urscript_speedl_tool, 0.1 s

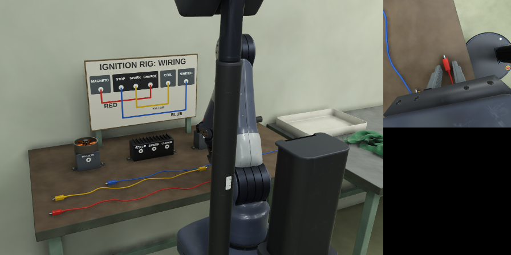R 145 671 1207, 31 94 14, 39 0 -92, 28. Base. Camera 688, 1 37 93, 100 -2 0

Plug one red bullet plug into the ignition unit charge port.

speedl(in_tool([0.006, 0.008, -0.001, 0.00, 0.00, 0.00]), a=5)
rq_move(255)
set_base([0.000, 0.000, 0.00])
